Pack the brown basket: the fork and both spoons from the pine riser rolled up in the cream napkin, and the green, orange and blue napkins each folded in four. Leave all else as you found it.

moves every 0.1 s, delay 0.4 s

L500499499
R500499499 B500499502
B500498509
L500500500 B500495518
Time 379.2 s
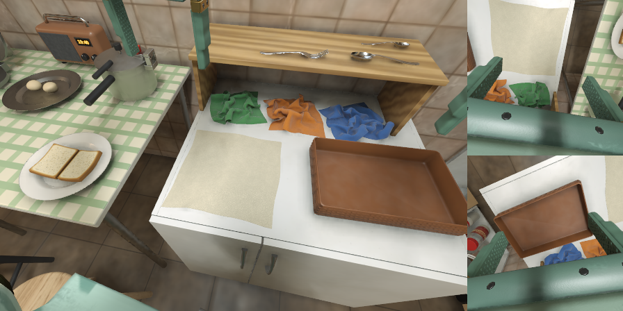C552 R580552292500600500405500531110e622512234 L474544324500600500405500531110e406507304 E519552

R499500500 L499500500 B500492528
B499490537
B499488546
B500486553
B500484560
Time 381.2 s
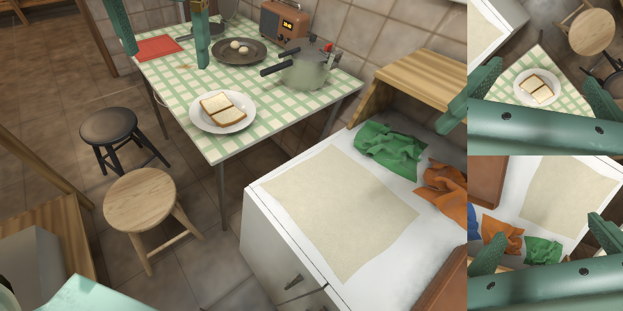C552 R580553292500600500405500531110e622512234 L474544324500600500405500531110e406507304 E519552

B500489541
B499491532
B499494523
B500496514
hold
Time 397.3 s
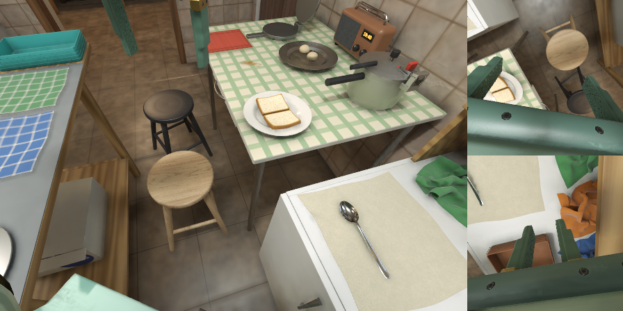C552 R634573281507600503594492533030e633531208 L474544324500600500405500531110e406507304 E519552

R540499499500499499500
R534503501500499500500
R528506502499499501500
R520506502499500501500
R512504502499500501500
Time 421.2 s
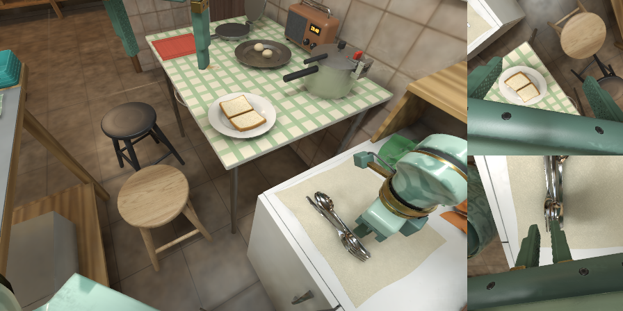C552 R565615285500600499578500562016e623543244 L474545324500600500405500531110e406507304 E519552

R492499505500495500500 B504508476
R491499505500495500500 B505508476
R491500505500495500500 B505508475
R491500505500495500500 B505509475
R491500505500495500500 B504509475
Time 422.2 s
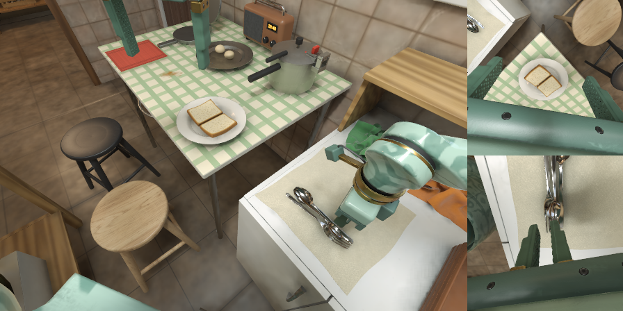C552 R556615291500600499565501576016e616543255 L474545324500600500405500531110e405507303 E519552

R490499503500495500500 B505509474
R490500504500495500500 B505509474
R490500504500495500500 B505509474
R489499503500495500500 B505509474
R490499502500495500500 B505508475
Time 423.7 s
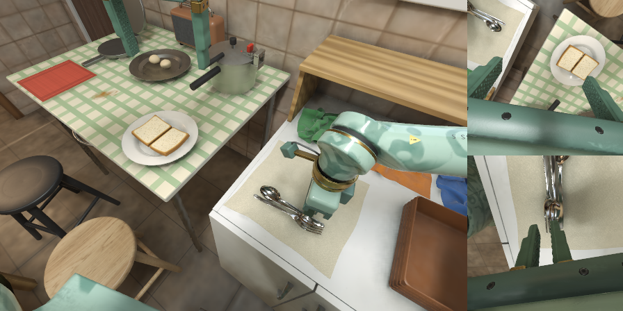C552 R539615297500600500542500591016e603542267 L474545324500600500405500531110e405507303 E519552

R491499500500496500500 B504507479
R491500500500496500500 B504507479
R491500500500496500500 B504507479
R492499500500496500500 B503507481
R492499500501496500500 B503506482
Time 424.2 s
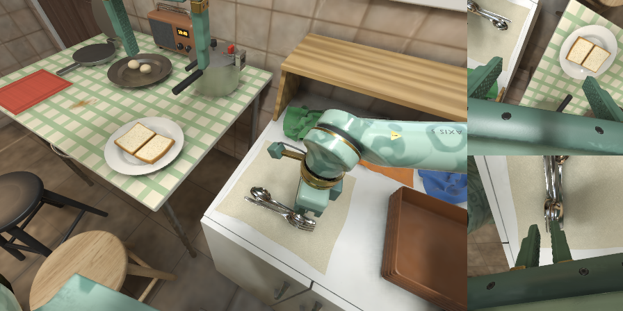C552 R535615298500600499534500594016e599542270 L474545324500600500405500531110e405507303 E519552

R492500500501496500500 B503506482
R493500500500496500500 B504506482
R493500500500497500500 B503506483
R493499500500497500500 B503505484
R494499499500497501500 B503505485
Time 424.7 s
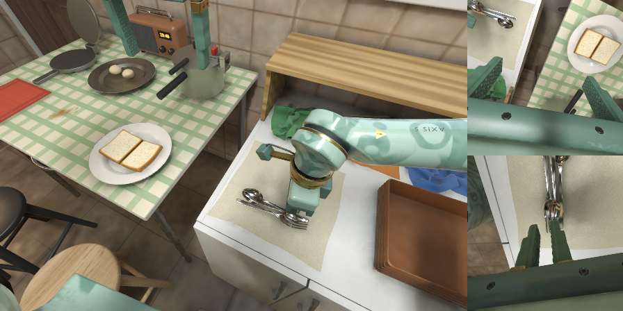C552 R530615298501600500527500596016e596542272 L474545324500600500405500531110e406507303 E519552

R494499499500497501500 B503505486
R494500499500498500500 B502505487
R494499499500498500500 B502504488
R496499499500498500500 B502504489
R496500499500498500500 B502503489
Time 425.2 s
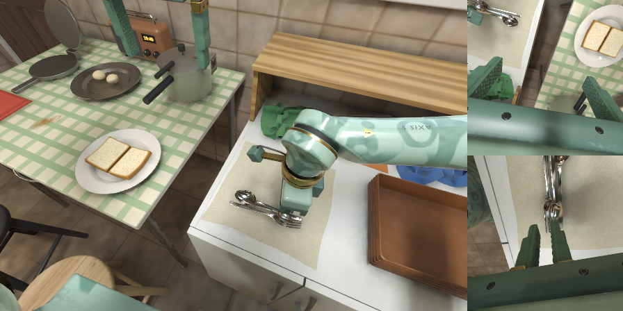C552 R527615298500600500521500598016e593542274 L474545324500600500405500531110e405507303 E519552

R496500499500498500500 B502503490
R496499499500498500500 B502503492
R497499500 B501503493
R497500500500499500500 B501502493
R498500499500499500500 B501502494
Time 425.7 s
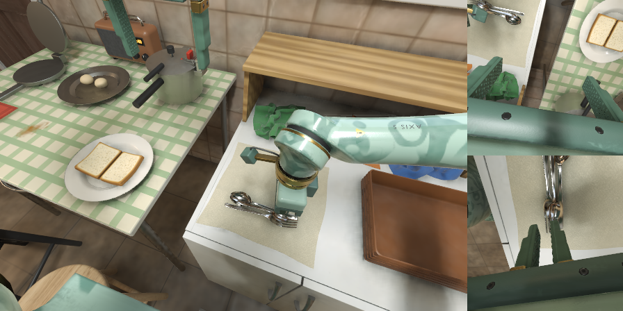C552 R524615298500600500518500598016e591542275 L474545324500600500405500531110e406507303 E519552

R499500499500499500500 B501501495
R498499499500499500500 B500501497
B500501498
hold
R500500500
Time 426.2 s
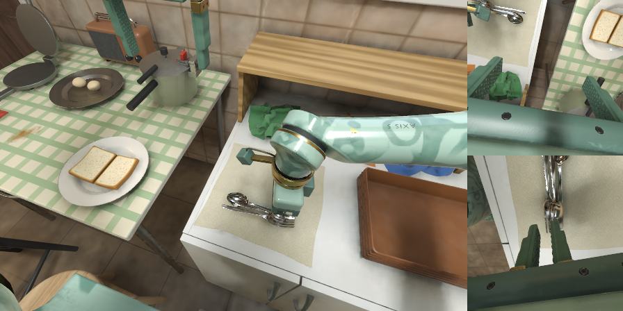C552 R522615297500600499515501599016e589542275 L474545324500600500405500531110e406507304 E519552

hold
hold
hold
R501500498500500500518 L500505498500503500460
R503500496500501500500 L499512497500506500460
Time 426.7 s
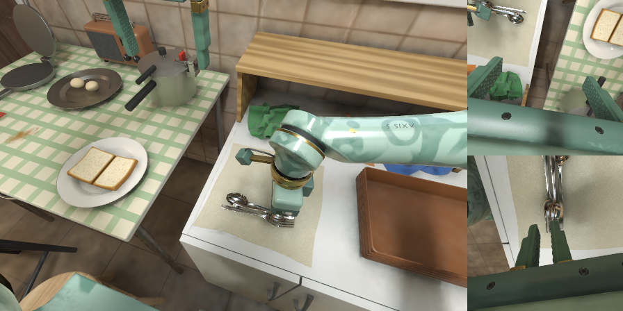C552 R522615297500600499515501599016e589542275 L474545324500600500405500531110e406507304 E519552

R506500493500502500500 L499521495500510500460
R508500491500502500500 L499528494500514500464
R509501491500502500500 L499532492500516500500
R508501491500502500500 L499534492500516500500
R508502490500502500500 L499534492500517500500
R507503490500502500500 L500534491500517500500
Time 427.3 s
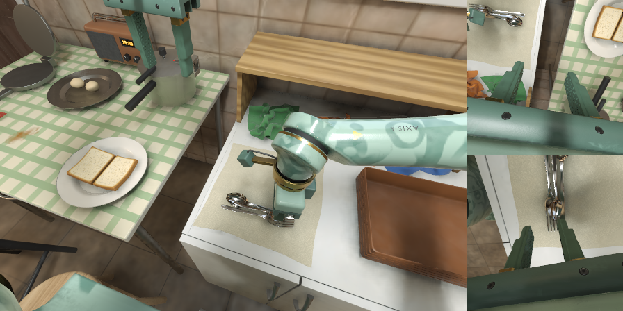C552 R523615296500600499516501599034e591542274 L474550323500600500408500539055e405511305 E519552

R507503491500502500500 L500533491500517500500
R507503491500502500500 L500533491500517499500
R506504492500502500500 L501533490500517499500
R505505492500502500500 L501533490500517500500
R504505492500502500500 L501533490501517500500e499527502
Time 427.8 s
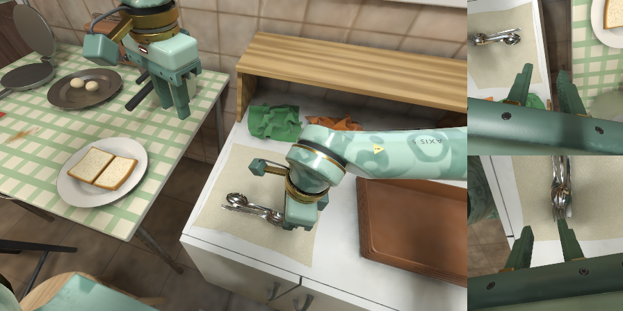C552 R528616291500600500520500598034e596543272 L473568319499600500424500565034e402523308 E519552

R504505493500502500500 L501533490500517500500
R503505493500502500500 L501532490500517500500
R502505493500502500500 L502533489500517500500
R501505494500502500500 L503532489501517500500
R501506494 L504532489501517500500
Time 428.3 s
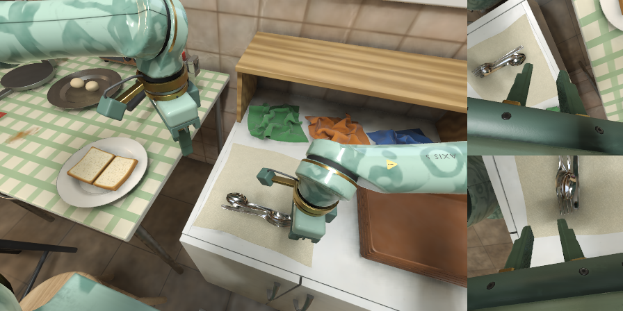C552 R531619288500600500523500597034e599544269 L474584315500600500446500584034e401536309 E519552

R501508494500502500500 L505531488500517500500
R500509495 L507532487500517500500
R500509496 L509531487500517500500
R500510495500501499500 L511531485500517500500
R500511495500502500500 L512530485500516500500
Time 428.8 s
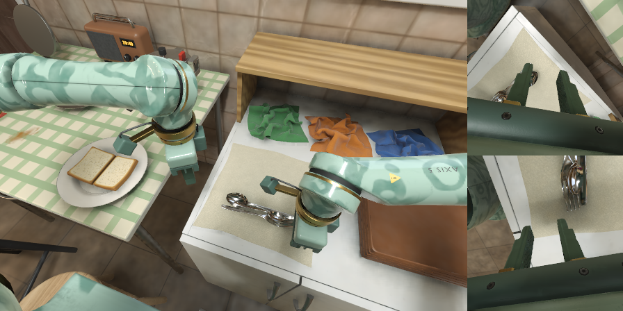C552 R532622285500600500526500596034e601547268 L475602310500600500474500597034e402549310 E519552

R499512495500502500500 L512530485500516500500
R500511496 L512528486500516500500
R499510496500501500500 L512525487500514500500
R499507497 L509518490500510500500
R500505498 L505511493500507499500
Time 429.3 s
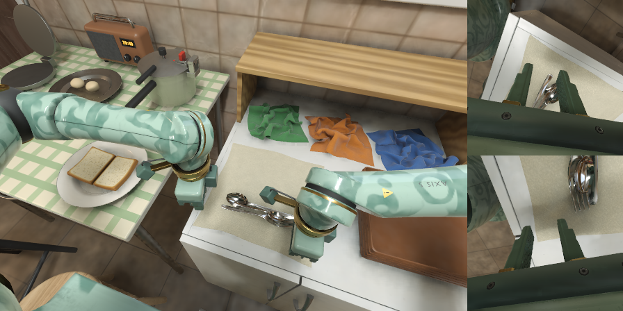C552 R532627282500600500529500596034e600550268 L480621302500600500508500600034e408562310 E519552

L502505496
hold
hold
L500499500
hold
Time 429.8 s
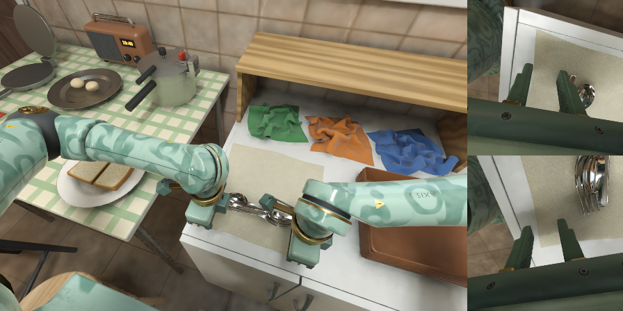C552 R532632280500600500531500595034e600554268 L485632297499600500529500596034e414571309 E519552

hold
R500504502 L500504501
R501508504 L501508502
R501511504 L501510502e501509496
R501510503 L500510502
R500508501 L500508501
R500506500 L500506500501500501500
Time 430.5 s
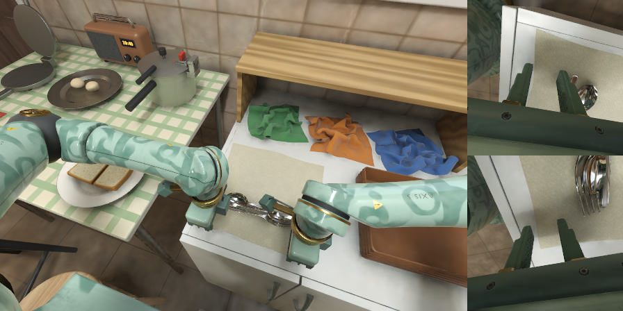C552 R532634281500600500531500595034e600554268 L486634296500600500531500595034e414572309 E519552

R500505499 L500505500
R500504499 L499505499
R500502500
R500501500
hold
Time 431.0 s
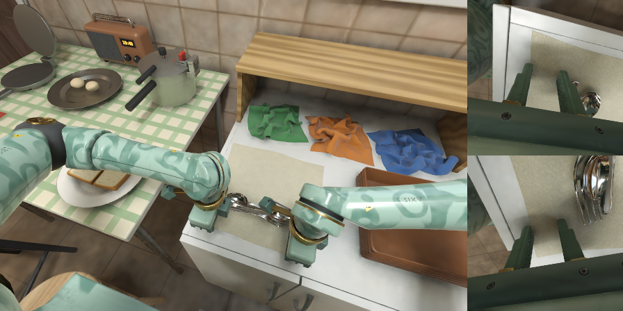C552 R532638282500600500531500595034e599557267 L486638297500600500531500595034e414575307 E519552

hold
R500501500 L500501500
R500502500 L500502500
R500504500 L500503500
R500505500 L500504500
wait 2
R500503501500500500495 L501503502500500500495
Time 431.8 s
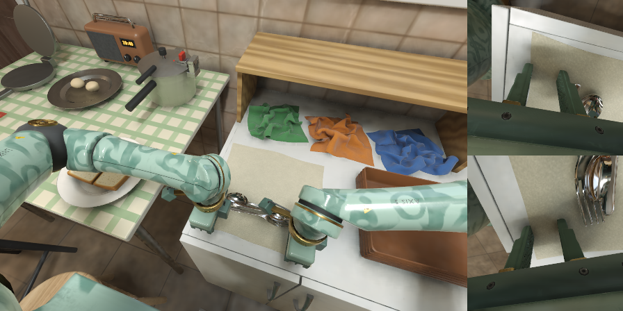C552 R532639282500600500531500595033e599558267 L486639297500600500531500595034e414576307 E519552

R501502502 L501501503
R501502504499500500495 L501501504
R502502504 L501501504500500499495
R502502504500501500495 L501501503
R502502504 L501501503500500500495
R502502503500500500495 L501501504
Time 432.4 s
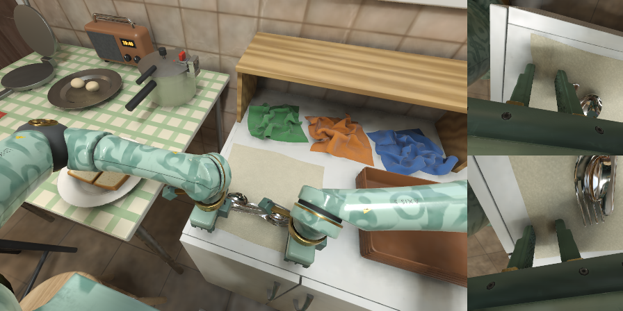C552 R533639282500600501531499595028e599558268 L486639298499600500531500595029e415576307 E519552

R501502503 L501501504501500500495
R501502502500500500495 L501501502
L501501501500500500495
R501502500500500500497 L500501500
L500501500500500500497
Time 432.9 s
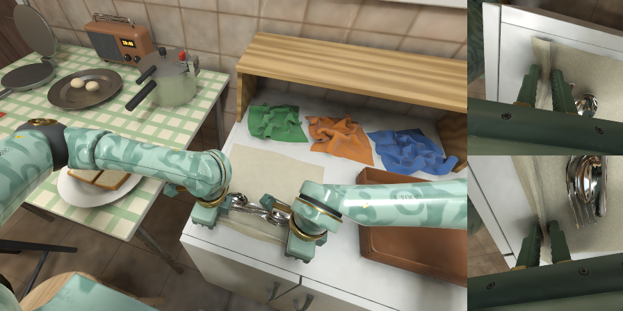C552 R533639284500600500531500595014e599558268 L487639299500600500531500595019e415576307 E519552

hold
hold
R501498501496500501497 L500497501497500501500
R501493502493500502504 L501493502493500503497
R501490503491500503504 L502489503490500503504
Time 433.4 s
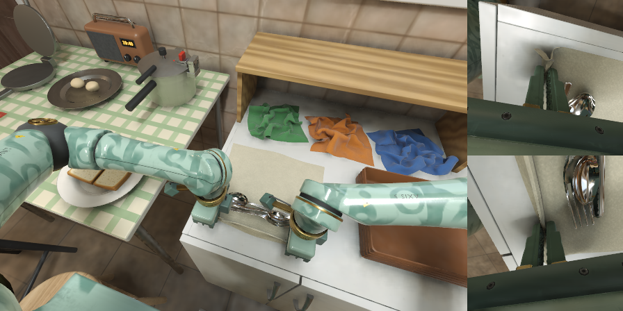C552 R533639285500600500531500595006e599558268 L487639300500600500531500595006e415576307 E519552

R501489503490500503500 L501488503490500503504
R501489504489500504500 L501489504490500503500
R502490506490500504500 L501491506489500504500
R503491507490500503500 L502491507489500504500
R503492508489500503500 L503492507490500504500
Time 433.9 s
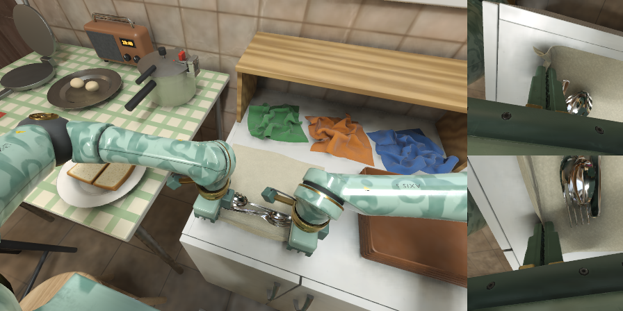C552 R533637285497600492531509595002e599556267 L487637301497600491531509595002e416573309 E519552

R503493508489500503500 L503493508490500503500
R503495508490500504500 L503495509489500503500
R503497509490500504500 L502497509490500504500
R503499509490500503500 L502499509490500504500
R504500509490500503500 L502500509490500504500
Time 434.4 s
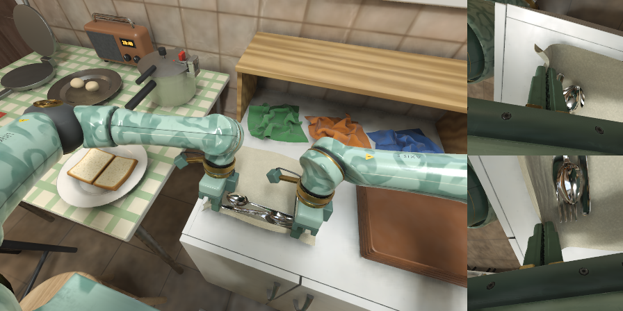C552 R534632289491596472530529591002e598555269 L488632304491596473529529591002e421569312 E519552

R504501509490500503500 L503500509490500503500
R505502510490500503500 L503501510490500503500
R505502510490500503500 L503502511490500504500
R504502509491500502500 L503503509491500504500
R503502508492500502500 L502502508493500503500
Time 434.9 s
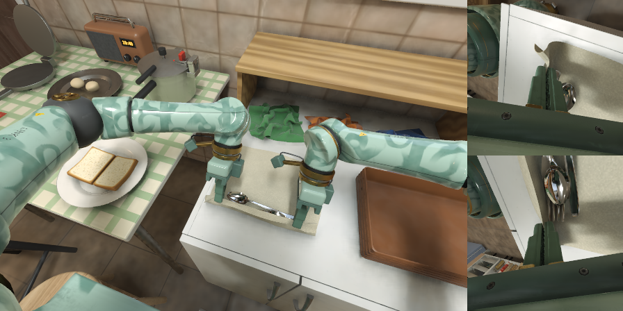C552 R536630294485588455527548584002e593556271 L490630309485588454527548583002e429568315 E519552

R502501505 L500501505496500501500
hold
R501500499500500500500
hold
hold
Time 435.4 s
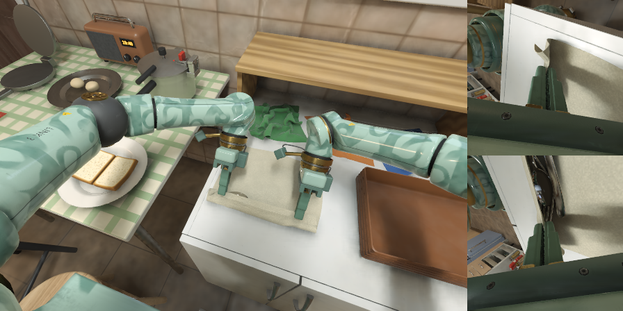C552 R538632299480577440524563573002e584559275 L492631314480578440524563574002e440568315 E519552

hold
hold
hold
hold
hold
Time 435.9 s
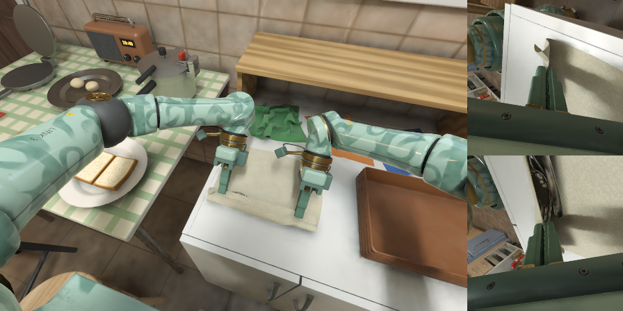C552 R538632299480577439524564573002e583559276 L492632314481577439524564573002e441568315 E519552

hold
hold
hold
hold
hold
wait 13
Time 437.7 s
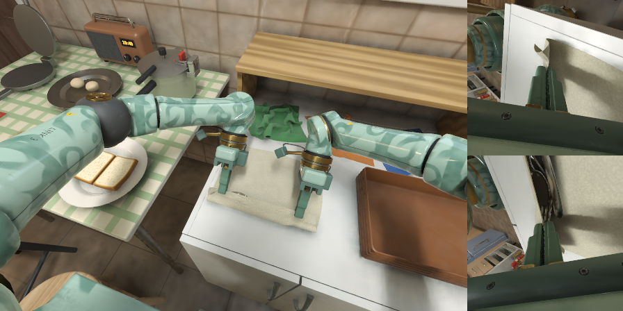C552 R538632299480577439524564573002e583559276 L492632314481577439524564573002e440568315 E519552

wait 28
R502502503499500500500 L501502503499501501500
R503504506498500500500 L502504506498501501500
R503506507498499500500 L502505507498500501500
R503505506498499500500 L501505507499500501500
R502502504 L500503504499500501500
hold
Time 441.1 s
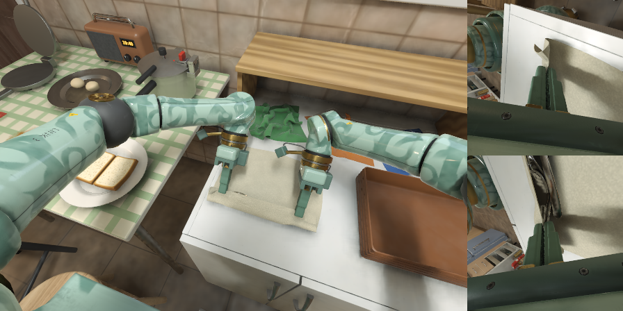C552 R538632300479576438524565572002e582559276 L492632315480576438524565572002e442568315 E519552

hold
hold
hold
hold
hold
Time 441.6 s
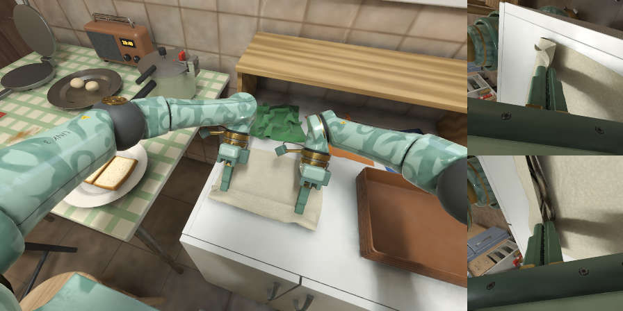C552 R539634303479574436523567571002e576561277 L493634318479574436523567571002e447569315 E519552

R500500499500500500514 L499499500500500500514
hold
hold
R500499499
hold
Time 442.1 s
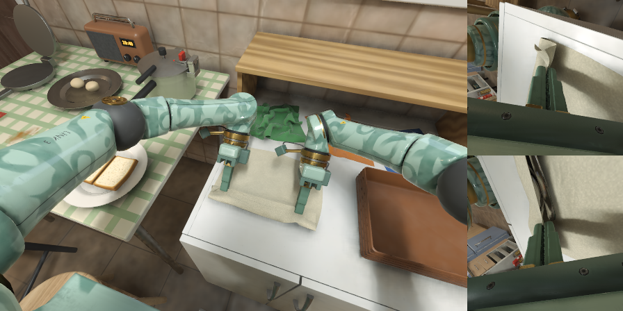C552 R539634303479574436523567571002e576561277 L493634318479574436523567571002e447569315 E519552

hold
hold
hold
hold
hold
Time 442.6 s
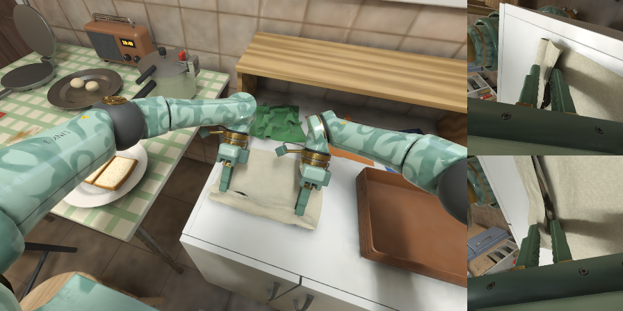C552 R539634302479574436523567571016e576561277 L493634318479574436523567571016e446569315 E519552

hold
hold
hold
L500499499
hold
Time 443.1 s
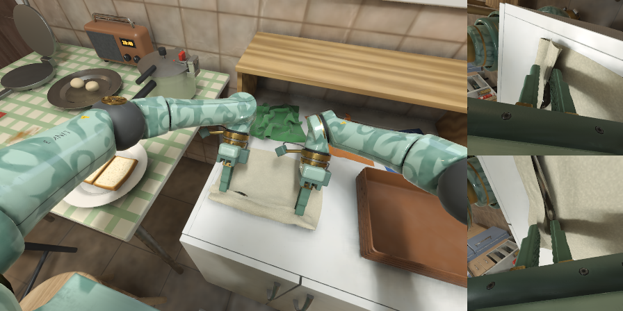C552 R539634302479574436523567571016e576561277 L493634318479574436523567570016e447569315 E519552

hold
R502499504 L502499504501500500500
R504498509501500499500 L503498509
R504497513502500499500 L504497512502500499500
R504497513503500499500 L504497513503501499500
R505496513505500499500 L504496513505500499500
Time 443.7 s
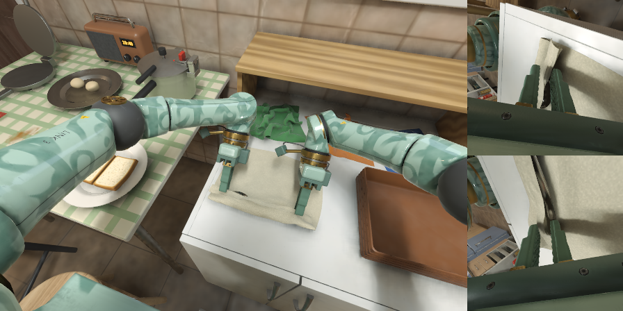C552 R539634302479574436523567571016e576561277 L493634318479574436523567570016e446569315 E519552

R505496513506500498500 L505496513506500498500
R504495513508500497500 L505495513508500497500
R503495513509500497500 L504495513509500497500
R504495511509500497500 L503495511509500497500
R503496508507500497500 L503496508508500498500
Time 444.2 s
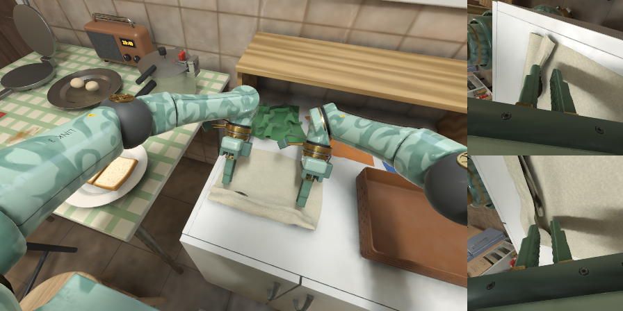C552 R541633309480577439524564573016e572561278 L495633324480577440524564573016e450568315 E519552

R501498504504500499500 L502497504
R501499501502500500500 L500498501501500499500
L500500500
R500499500
hold
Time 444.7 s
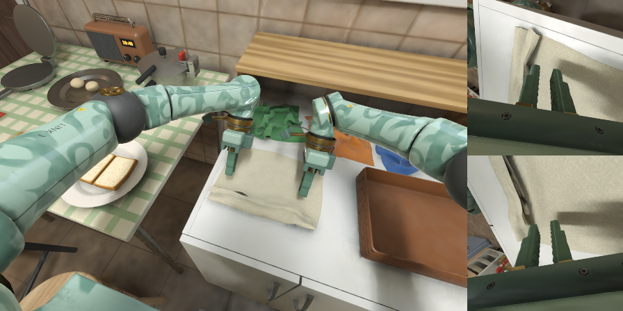C552 R543631315485586451527551582016e576556279 L497630330484586452527551582016e448565316 E519552

R500499500500500500518 L500499500501500500518
R502499505504500498500 L502499505504500499500
R504499512509500497500 L504499512508500498500
R507499518513500496500 L507500518513500496500
R509500522515500495500 L510500523516500495500
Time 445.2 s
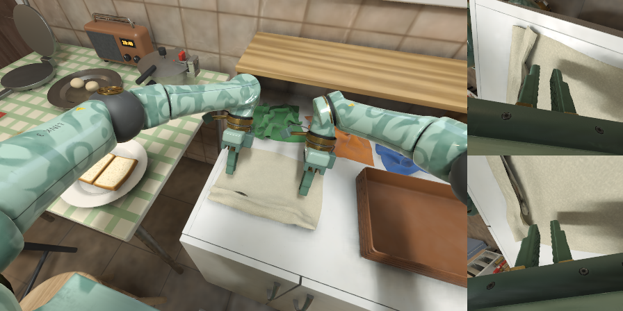C552 R543631315485587453527550582016e577556278 L497630330485587452527550582016e447565316 E519552

R510500525516500495500 L511500525517501494500
R509500527516500495500 L512500527517501494500
R509500527516500495500 L512500528516500495500
R510501526515500495500 L511501527515500495500
R510503522512500496500 L510503524512500496500
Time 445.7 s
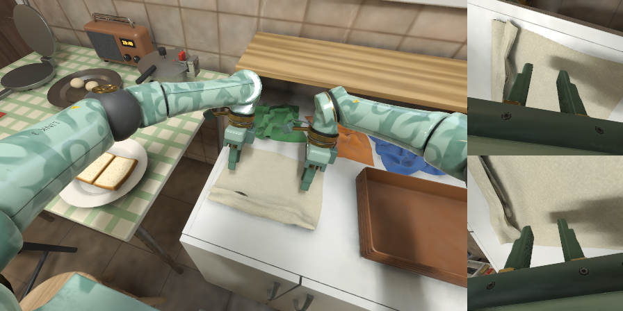C552 R546631323490594468529534589034e580553278 L500630338489594468529534589034e446565316 E519552

R507505517508500497500 L508506519508500497500
R504509512506500498500 L506509513505500498500
R504512509504500498500 L504512510504500499500
R503511505502500499500 L503511506503500499500
R501510502 L502509502
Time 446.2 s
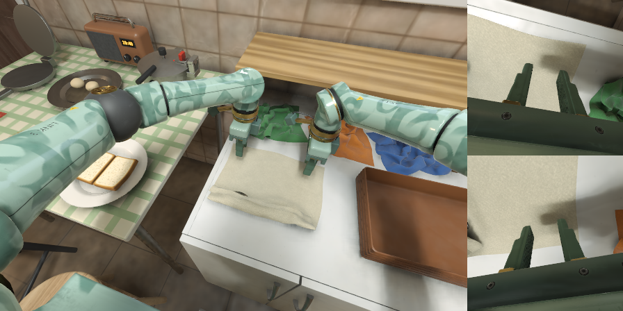C552 R551631336498600494531507595034e581552278 L506631352498600494531506595034e446565316 E519552

R500507501501500500500 L500507500
R499505500 L500506500
R500504499 L500505500
R500504499 L500505499
R500503500
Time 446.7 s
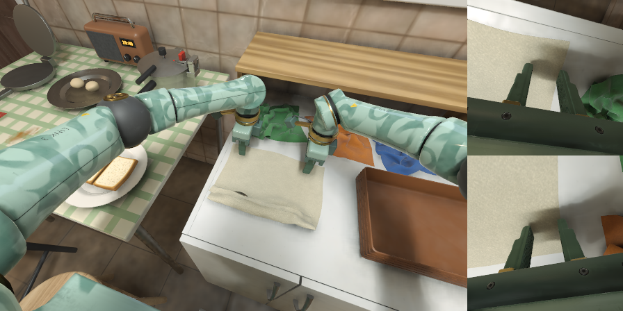C552 R553637341500600500531500595034e578556278 L508637357500600500531500595034e450568315 E519552

hold
hold
R500502499500500500495 L500502499500500500495
R500501498 L500501498
R499501497500500500495 L499501497
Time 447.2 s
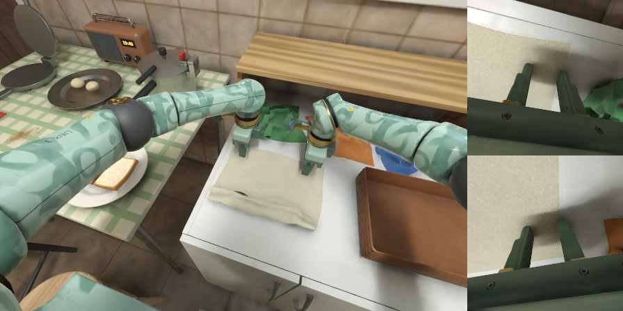C552 R553639341500600500531500595034e578558278 L508639357500600500531500595034e451569315 E519552

R499501496500500500495 L499501496500500500495
R499501495500500500495 L498501495
R498501495499500500495 L498501495500500500495
R498501495499500500495 L498501495
R498501495500500500495 L498501495500500501495
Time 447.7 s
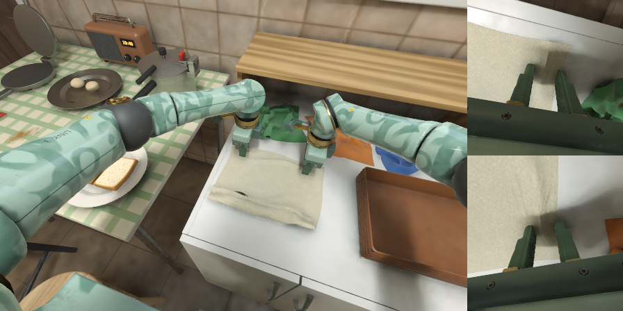C552 R553639340500600500531500595027e578557278 L508639356500600500531500595029e450569314 E519552

R499501495500500500495 L498501495
R499501495500500500495 L498501496500500500496
hold
R499501498499500500497 L499501499500500500497
hold
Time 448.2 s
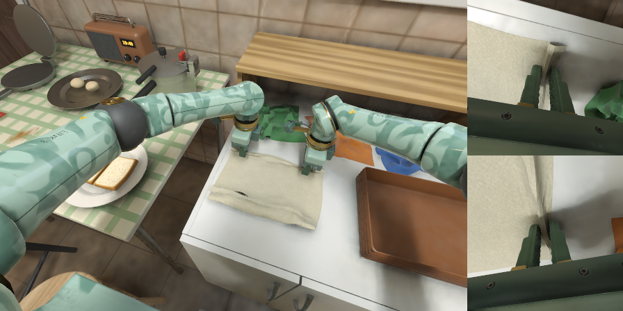C552 R552639339500600500531500595014e581557277 L508639354500600500531499595014e448570315 E519552

hold
hold
L499501499499500500497
R500499498501500500500 L499499499500500500504
R499494497502500499500 L499494498502500500504
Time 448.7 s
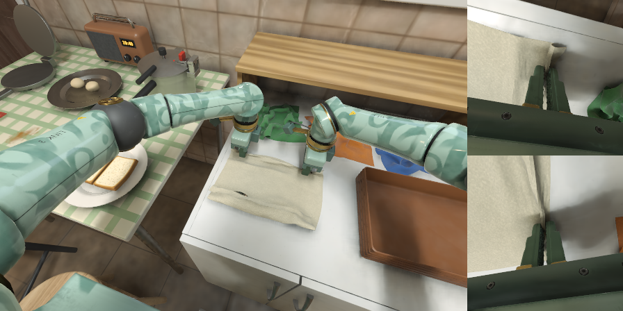C552 R552639338500600500531500595006e581556277 L507639353500600501531499595006e447570315 E519552

R499490496503500499500 L498489496504500499500
R498487495504500499500 L498486495504500499500
R497486493504500499500 L498486493504500499500
R497485491504500499500 L498486491504500499500
R496483488504500499500 L496484488504500498500
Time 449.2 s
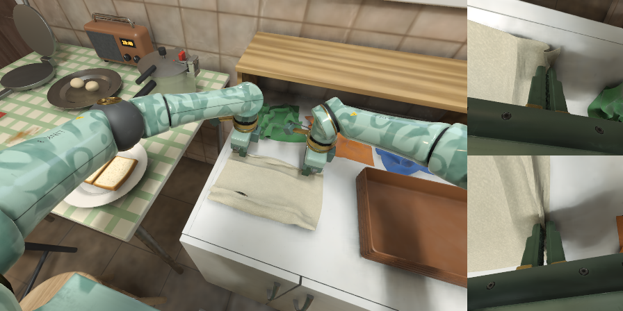C552 R552638337501600501531498595006e583555276 L507638353500600501531499595002e445569315 E519552

R495481485504500499500 L494481486504500498500
R494480482504500499500 L494479482504500499500
R493481481503500499500 L494480480503500499500
R493483480502500499500 L493483479503500499500
R492484479502500499500 L492484479503500499500
